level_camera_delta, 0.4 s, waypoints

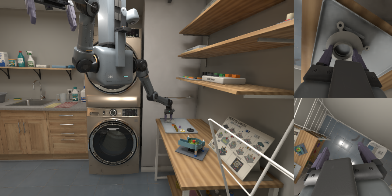R -280 -130 488, 30 90 -31, -72 0 -69, 94. L 272 592 1738, 0 100 0, 95 0 31, 62. Base. Camera 1515, 1 19 98, 100 -3 0

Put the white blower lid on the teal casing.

L509464448500510500490 B500500500
